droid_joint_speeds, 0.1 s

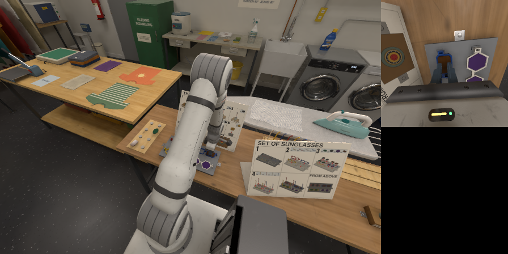R joints 95 41 120 0 19 -93, 20 -446 885, 0 0 -100, 4 100 0, 13. Torso joints 601. Base. Head -69 46. Camera -48 75 1634, 25 -65 -72, -93 -36 0

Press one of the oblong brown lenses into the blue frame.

[0.00, 0.08, -0.01, 0.00, -0.06, 0.00, 0.88, 0.000, 0.000, 0.000, 0.00, 0.00, 0.00]
